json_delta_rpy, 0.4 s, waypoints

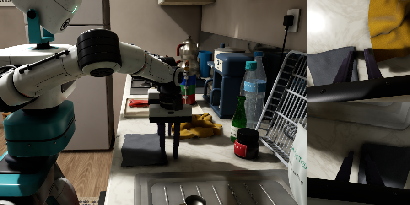R 484 -149 19, 0 0 -100, -100 0 0, 28. L 485 39 20, -1 0 -100, 100 0 -1, 28. Base. Camera 389 -973 446, 5 96 -29, 100 -5 0

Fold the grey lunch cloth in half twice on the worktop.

{"right": {"position": {"x": -2.8, "y": -0.8, "z": 41.0}, "rotation": {"roll": -0.3, "pitch": 0.3, "yaw": 4.2}}, "left": {"position": {"x": -10.3, "y": 0.6, "z": 39.9}, "rotation": {"roll": -0.2, "pitch": -0.6, "yaw": 3.9}}, "base": {"forward": 0.1, "left": -0.1, "turn_left": 0.0}}
